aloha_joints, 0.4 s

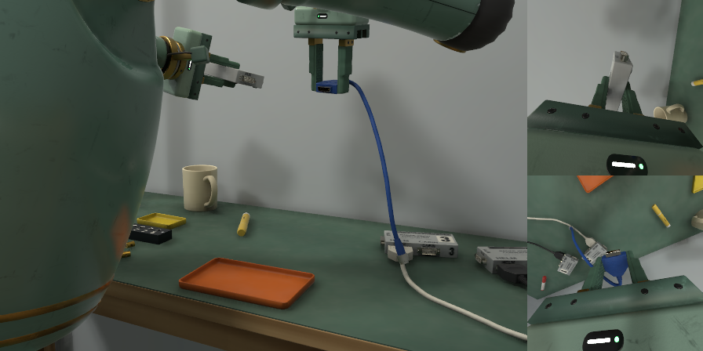R joints 80 49 -53 108 134 -141 -54, 496 -264 291, 13 2 -99, 34 94 6, 39. L joints 46 8 -55 115 9 -76 144, 549 -66 307, 88 -44 -18, -8 23 -97, 23. Torso joints 296. Camera -357 -458 311, 92 33 -19, 34 -94 0
[0.810, 0.133, -0.958, 2.007, 0.164, -1.321, 2.519, 0.21, 1.399, 0.862, -0.932, 1.889, 2.333, -2.454, -0.941, 0.35, 0.296]

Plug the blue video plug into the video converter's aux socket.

[0.810, 0.133, -0.959, 2.008, 0.161, -1.320, 2.519, 0.00, 1.400, 0.862, -0.933, 1.889, 2.334, -2.455, -0.940, 0.26, 0.296]
